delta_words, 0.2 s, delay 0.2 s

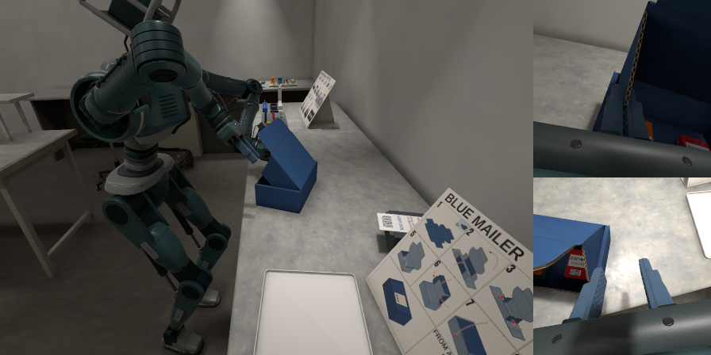R -50 346 774, 64 74 -19, -6 -20 -98, 40. L 75 444 1006, 95 13 -30, -29 -7 -95, 2. Base. Camera 551, -2 47 88, 100 4 0

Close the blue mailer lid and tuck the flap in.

R right 12 up 37 near 11 tipnear 5 ccw 13 tipleft 10 open 8 L right 1 down 3 away 1 tipaway 1 tipleft 1 close 2 B500500500
